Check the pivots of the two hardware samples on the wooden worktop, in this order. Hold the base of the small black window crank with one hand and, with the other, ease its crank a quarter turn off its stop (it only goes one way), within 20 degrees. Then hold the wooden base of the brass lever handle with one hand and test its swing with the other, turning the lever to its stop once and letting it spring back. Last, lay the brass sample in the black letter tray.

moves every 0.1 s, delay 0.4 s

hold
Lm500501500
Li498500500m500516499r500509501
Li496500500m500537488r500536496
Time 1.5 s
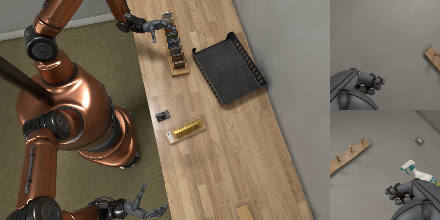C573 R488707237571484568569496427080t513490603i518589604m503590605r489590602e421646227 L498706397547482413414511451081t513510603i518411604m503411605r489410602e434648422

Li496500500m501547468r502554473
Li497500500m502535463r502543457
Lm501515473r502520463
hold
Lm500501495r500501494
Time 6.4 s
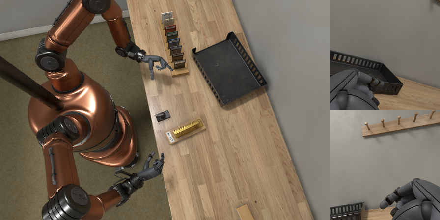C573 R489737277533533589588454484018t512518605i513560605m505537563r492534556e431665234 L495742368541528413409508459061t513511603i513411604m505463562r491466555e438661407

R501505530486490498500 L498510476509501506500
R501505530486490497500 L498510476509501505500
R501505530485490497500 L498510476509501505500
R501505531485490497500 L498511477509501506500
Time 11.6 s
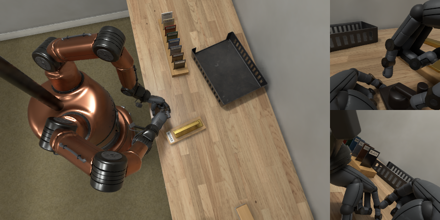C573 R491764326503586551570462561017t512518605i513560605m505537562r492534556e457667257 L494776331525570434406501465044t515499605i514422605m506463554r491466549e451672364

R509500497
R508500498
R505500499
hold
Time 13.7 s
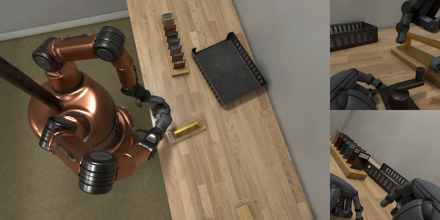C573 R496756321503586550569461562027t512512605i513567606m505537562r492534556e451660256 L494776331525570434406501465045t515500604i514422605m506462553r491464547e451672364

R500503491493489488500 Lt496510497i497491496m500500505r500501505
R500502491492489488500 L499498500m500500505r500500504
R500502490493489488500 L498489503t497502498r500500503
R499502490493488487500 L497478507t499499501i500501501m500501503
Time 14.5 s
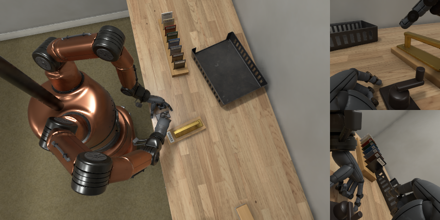C573 R496755314518591537535459584060t512490603i513589604m505537562r492534556e448658256 L494776331524571434406500466067t512515602i512407601m506463560r491466554e450670364

R501502489493489488500e488514471 L510484486506512493500
R501503490492489488500e490512478 L511491486507513493500
R500502490493489487500e491510482 L511494487507514493500
R499502490493489487500e492509485 L510494487507514492500
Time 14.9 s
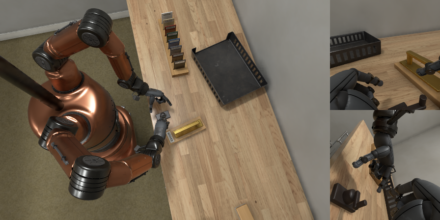C573 R496756309531590531509465593060t512490603i513589604m505537562r492534556e446659251 L493760334524571434405502468062t513511603i513411603m506464562r491466555e441657370

R499503490493488488500e492509486 L510495486507513492500
R500503490493489488500e492508488 L510495486507513493500
R500503490493490488500e492507489 L510494486507513493500
R499502491493490489500e493506490 L510494486507513492500
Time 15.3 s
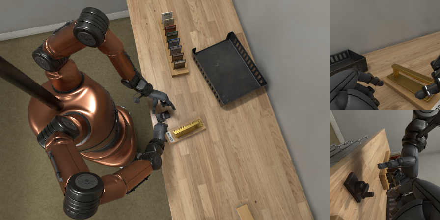C573 R496757304542587527487476596060t512490603i513589604m505537562r492534556e441665241 L497755328519576437402515488061t513511603i513411603m506464562r491466555e440655369

R499502493495492492500e495505493 L510494486507513492500
R500502495497494494500e497504495 L510494487507513492500
Re498502497 L509495487506513493500
R499499500499499499500 L508495488506512494500
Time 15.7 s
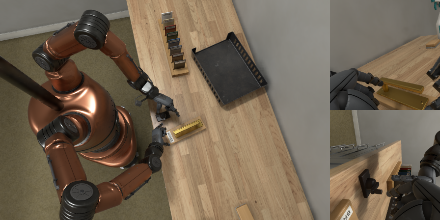C573 R496759300554580526468491594060t512490603i513589604m505537562r492534556e437668235 L502753321516580442404526510061t513511603i513411603m506464562r491466555e440656367

R499499500 L507496491505509495500
L505496493503506496500
R500500500
hold
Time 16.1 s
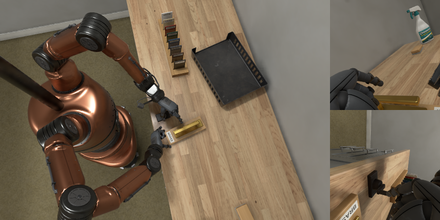C573 R496759297559577526459500591060t512490603i513589604m505537562r492534556e436670233 L506750315515584448412535532061t513511603i513411603m506464562r491466555e441658366

L500500500500500500500
hold
hold
hold
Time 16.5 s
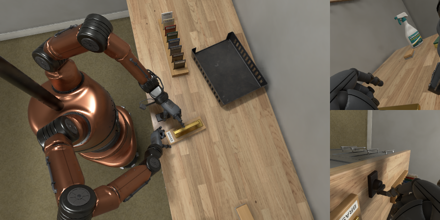C573 R496759297559577526459500591060t512490603i513589604m505537562r492534556e436670233 L508749312515586451418538542061t513511603i513411603m506464562r491466555e442659366

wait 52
R503511502 Lt500487501i500514502
R506521503500501500500e510525491 Lt500483501i500519502
R508526503e510531489 Li500516501
R507525502500501500500e510529492 Lt500488500i500511500
R506522503500501500500e509525495 Lt500493500
R505518503e507522496 Lt500495500i500503500
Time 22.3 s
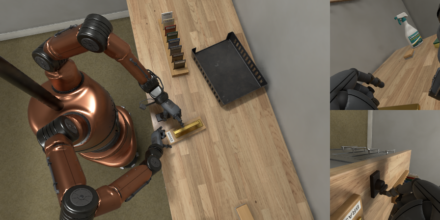C573 R497763298559577526459500591060t512490603i513589604m505537562r492534556e437671233 L508749312515586451418538542050t513504604i513419605m506464562r491466555e442659366

R504514502e505518497 Lt500493500i500506500
R503510501 Lt500499500i499500500
Li500499500
R500501501
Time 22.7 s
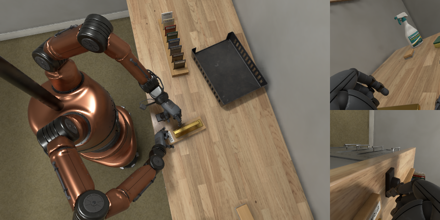C573 R500773299559577525460500592060t512490603i513589604m505537562r492534556e441684229 L508749312515586451418538542029t513490604i513433605m506464562r491466555e442659365

hold
R500500500
Rt500509501i500495501 L500501499
Rt500510501 L505505496
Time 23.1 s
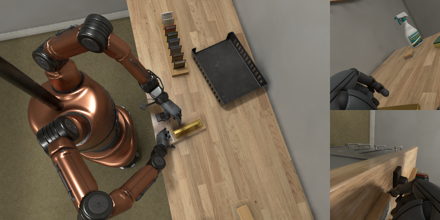C573 R501777299559577525460500592060t512490603i513589604m505537562r492534556e443689228 L508749312515586451418538542026t513487604i512435605m506464562r491466555e442659365

Ri500495501 L510509491
Rt500506500i500493500 L512512489
Rt500507500 L511514490
Rt500501500i500497500 L508514493
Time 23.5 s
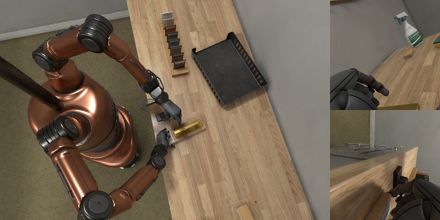C573 R502777299559577525460500592054t512494604i513586605m505537562r492534556e443689228 L508750312515586451418538542027t513488604i513434605m506464562r491466555e442659365

Rt501519500i501484502m500500499r500500499 L504513496
Rt502537495i502465498m500500497r500500497 L502511498e504510492
Rt504550487i504452490 L500509500
Rm500500497 L499505500
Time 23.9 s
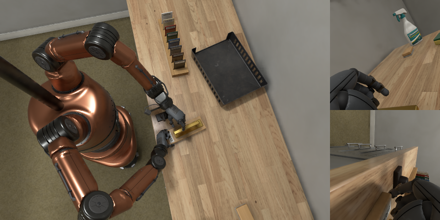C573 R502777299559577525460500592045t513500604i513580605m505537562r492534556e443689228 L513755308515586451418538542027t513488604i513434605m506464562r491466555e446665362

Rt504550486i504453488m500500497r500500498
Rt504549486r500500498
Rm500500497r500500498
hold
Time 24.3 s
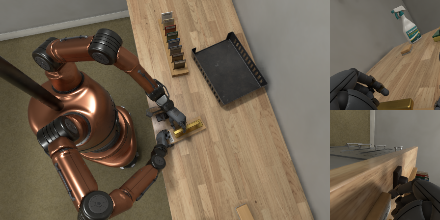C573 R502777299559577525461500592042t513502604i513578606m505537560r492534553e443689228 L514760307515586451418538542027t513488604i513434605m506464562r491466555e448669360

Rm500500498r500500498 L501499498
Rm500500498 L503499495
L503500492
Rm500501498r500501498 L503500491
Re498504497 L504500489
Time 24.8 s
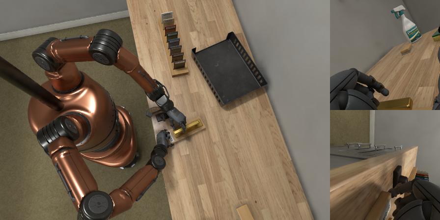C573 R502777299559577525461500592042t513503605i514579605m505537556r492534551e443689228 L514760307515586451418538542027t513488604i513434605m506464562r491466555e448670359

R499500501 L506499486t501498500
L508500484
Rt505548486r500501499 L511499483t502496500
R498500502 L512499483t502495500
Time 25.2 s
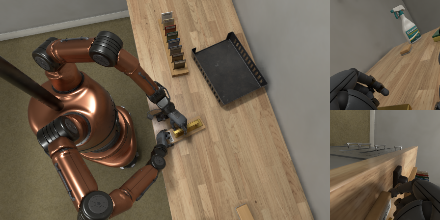C573 R502777299559577525461500592042t513504605i515579605m505537554r492534549e443689228 L515760304515586451418538542028t512490604i513434605m506464562r491466555e449671358

Re498506497 L513498484t502494500
L513498486t502493500
L512498488t503492500
L511498491t503491500
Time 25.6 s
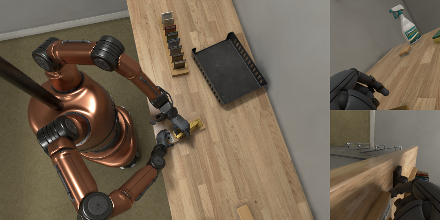C573 R502777299559577525461500592042t513503605i515579605m505538553r492535548e442691227 L518761298514586451418538542030t511491604i513434605m506464562r491466555e449674355

L510498494t503490500
L507498495t503489500
L505498497
L503497498t503489500
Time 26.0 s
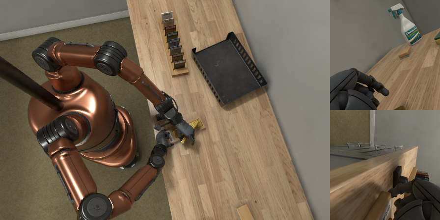C573 R501777299559577525461500592042t513503605i514579605m505538553r492536547e441692226 L523761292514586451418538542031t511492604i513434605m506464562r491466555e451678353

L502497499
Lt502489499
Lt502488499
hold
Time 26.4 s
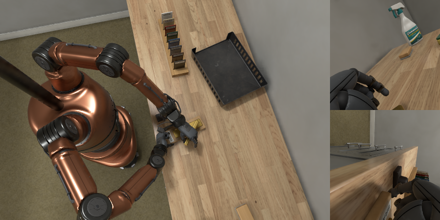C573 R501777299559577525461500592042t513503605i514579605m505538553r492536547e441692226 L526761290514586451418538542030t512491605i513434605m506464562r491466555e452681353

L497497502t502488498
L492497505
L487496510
R499500501 L484494514
L485489517
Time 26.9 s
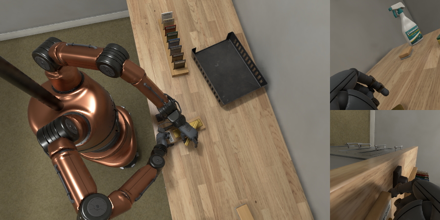C573 R501777299559577525461500592042t513503605i514579605m505538553r492536547e441692226 L527761289514586451418538542029t513490605i513434605m506464562r491466555e452681353

Rt507548486i503451489r500501500 L487484517t503490499e491479508
R499500501 L492478517501503501500e492479515
R500499500 L496477515502506502500t502493499e497484526
L502485514502510503500t501499500e505496533
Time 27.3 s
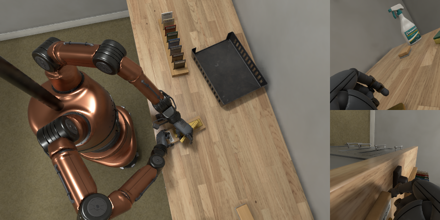C573 R501777299559577525461500592042t513503605i515579605m505538553r492536547e441692226 L521761294515586451418538542026t512488604i513434605m506464562r491466555e450676354

L508493512503514504500t499507501e509507527
Rt503548486 L511497511503516504500t498508501e509513511
L511499511504516505500t498507501
L509500511505517505500
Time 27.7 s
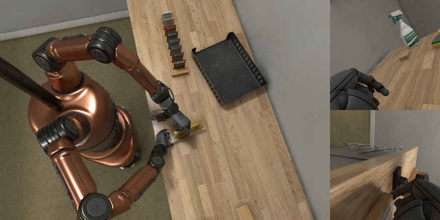C573 R501776299559577525460500592042t515503605i510579605m505538553r492537547e441692226 L517752301510587452420536548018t515479603i513434605m506464562r491466555e448668361

L509500511505517505500
Rt502547486i508451489 L509500510504516505500
L508499509504515505500
L507499508503513504500
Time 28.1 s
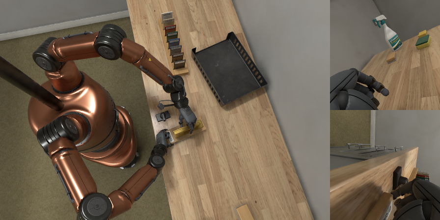C573 R501776299559577525460501592042t514504605i510579605m505538553r492537547e441692227 L522751306494590456431528567026t513487605i513433605m506464562r491466555e451673366

L505500506502509503500
L503500503501505502500
R500500500t501547487
hold
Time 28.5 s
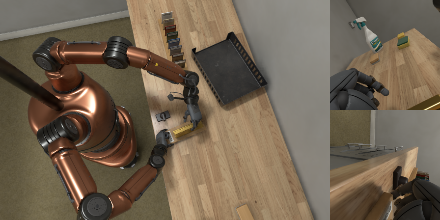C573 R501776299559577525460501592042t514504605i510579605m505538553r492537547e441692227 L525751310478591466448518583027t513488605i513433605m506464562r491466555e456684363

hold
Rt501541491i507456493
Rt500518499i503481501
Rt500499500i499501500
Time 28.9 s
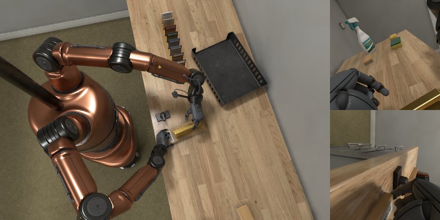C573 R501777299559577525461501592042t514504605i510579604m505538553r492537547e441692227 L526751312473591469453516587027t513488605i513433605m506464562r491466555e458693362

Rt501498500i497503500
Rt501496500i497505500
Rt501486498i500509498m500499503r500499503
Ri501508498m500500505r500498505
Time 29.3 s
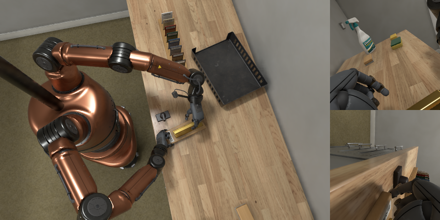C573 R501777299559577525461500592043t512503605i513579605m505538553r492537547e442692227 L526751312473591469453516587027t513488605i513433605m506464562r491466555e458693362

Rt500492499i503504499m500500505r500498505
Rt499499500i502500500m500500505r500499505
Rm500499504r500499504
Rm500499503
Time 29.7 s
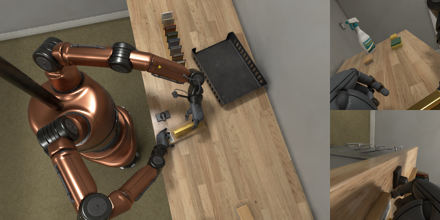C573 R502777299559577525460500592057t513492604i510588604m505537555r492536548e441692226 L526751312473591469453516587027t513488605i513433605m506464562r491466555e458693362

Rt500501500m500500502
hold
hold
hold
hold
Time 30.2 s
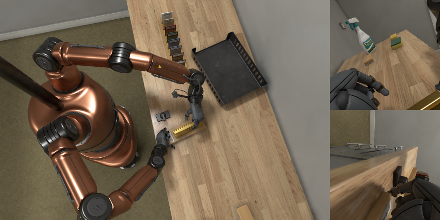C573 R502777299559577525460500592061t513489603i512589603m505536561r492534555e441692226 L526751312473591469453516587027t513488605i513433605m506464562r491466555e458693362

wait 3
L499503499500501500500
R499499500 L499507497500502500500
R497491499 L499510496500502500500
R494480496 L499511495500502500500
R489475485 L498512495500503500500
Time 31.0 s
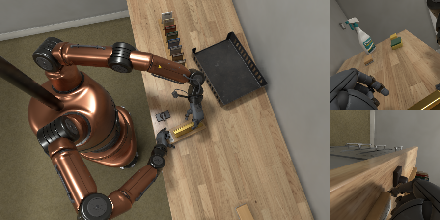C573 R501777299559577525460500592061t513489603i512589603m505537562r492534555e441692226 L526751312473591469453516587027t513488605i513433605m506464562r491466555e458693362

R486476473 L498511496
R486480465e464491484 L499510497
R486485462e463497484 L499509497
R488489464 L499508498500501500500
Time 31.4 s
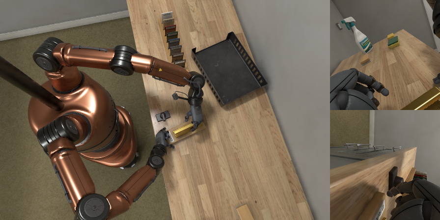C573 R500772299559577525460500592061t513489603i512589603m505537562r492534555e439688226 L526755310472591470456516588027t513488605i513433605m506464562r491466555e459697361

R489491469 L499506499
R491492475 L499505500
R493493479 L499504500
R494494483e486501496 L499503500
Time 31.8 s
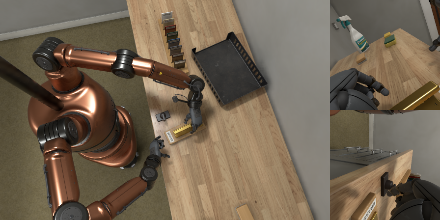C573 R494764285559577525461500592061t513489603i512589603m505537562r492534555e425683221 L525760309472591470457516589027t513488605i513433605m506464562r491466555e459702361

R496496487e487504495 L500501500
R498498493
R499499498
hold
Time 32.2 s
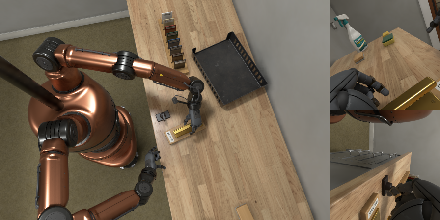C573 R490760273559577525460500592061t513489603i512589603m505537562r492534555e415681219 L525762308471591471458516589027t513488605i513433605m506464562r491466555e459704360

hold
hold
hold
hold
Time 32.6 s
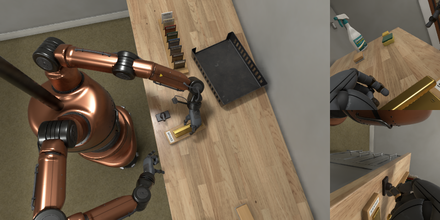C573 R489759270559577525460500592061t513489603i512589603m505537562r492534555e412682217 L525763308471591471458516589027t513488605i513433605m506464562r491466555e459705360

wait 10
L498501501500497499500t500496500i500502500
L497502502500494499500t500487500i500512500
L497501502t500487500
Lt500487500i500513500
Lt500496499i500504499
Lt501489496i502510496m500500498r500500498
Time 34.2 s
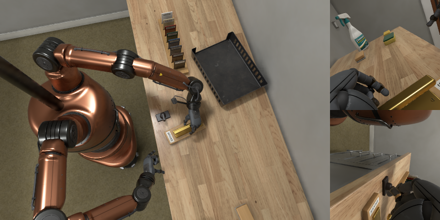C573 R489759270559577525460500592061t513489603i512589603m505537562r492534555e412682218 L524763308473591470455516588024t513486605i513435605m506464562r491466555e459702360

Lt502482493i503516493m500500497
Lt502482492i503516493r500500498
Lt502482493i503517493m500500497r500500498
Lm500500497r500500498
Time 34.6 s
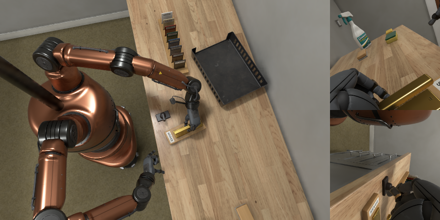C573 R489759270559577525460500592061t513489603i512589603m505537562r492534555e412682218 L524764309474591469454516587006t513474605i513448605m506464562r491466555e459698361

L499498500t503483493i502518492r500500498
L499498500500499501500t503482492m500500497r500500498
Lt503481492r500500498
L499499500m500500498
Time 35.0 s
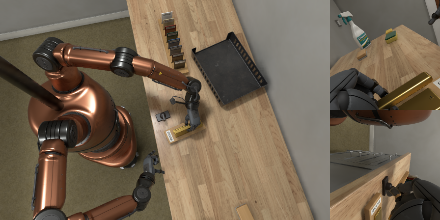C573 R489759270559577525460500592061t513489603i512589603m505537562r492534555e412682218 L524764309474592469454516587000t513469603i515452603m506464558r491466553e459698361

Lm500499498r500499498
hold
hold
Lt503481492r500499498
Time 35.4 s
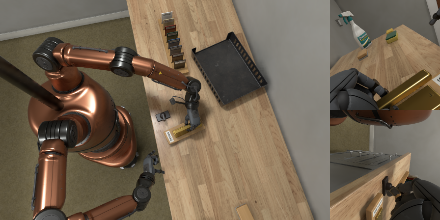C573 R489759270559577525460500592061t513489603i512589603m505537562r492534555e412682218 L524764309474591469453516587000t513469603i516454603m506463555r491465551e459698361

hold
L499498501
hold
hold
hold
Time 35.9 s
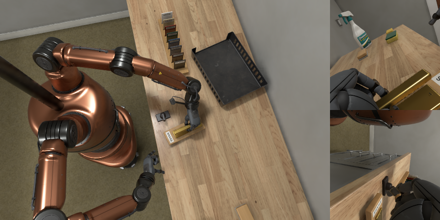C573 R489759270559577525460500592061t513489603i512589603m505537562r492534555e412682218 L524764309474591469453516587000t513469603i516454603m506462553r491463549e459698361

hold
L499493500
L499486500t504481492i501515493m500500499r500501499
L500478500
L500473500
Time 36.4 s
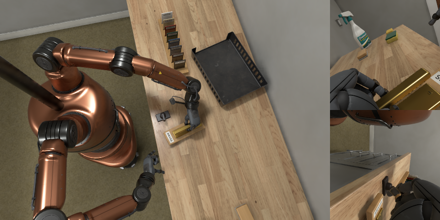C573 R489759270559577525460500592061t513489603i512589603m505537562r492534555e412682218 L524764309474591469453516587000t514469603i516454603m506462553r491463548e458697361

L500469500i502515493
L500471500
L500482501
L499493501
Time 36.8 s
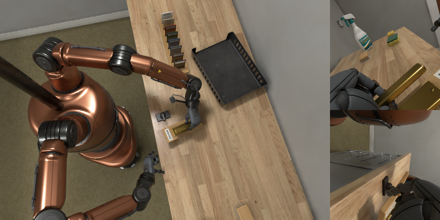C573 R489759270559577525460500592061t513489603i512589603m505537562r492534555e412682218 L524757309474591469453516587000t514464601i515456602m506462552r491464547e458694361

Lt503486494i503514494
hold
Lt503487495i503512494
Lt502488496i502511495
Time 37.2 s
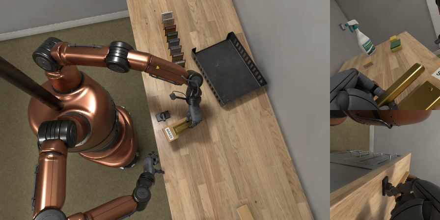C573 R489759270559577525460500592061t513489603i512589603m505537562r492534555e412682218 L524748309474591469453516587000t514465602i514456603m506463552r491464547e456688360

Lt502490497
Lt501491497
Lt504492497i500508497
Lt503492497i501506498
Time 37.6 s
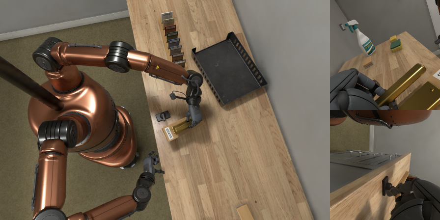C573 R489759270559577525460500592061t513489603i512589603m505537562r492534555e412682218 L524748309474591469453516587000t515465602i516456603m506463552r491464547e456688360

Lt503493498i501505498
Lt502495498
Lt502496499i501504499
hold
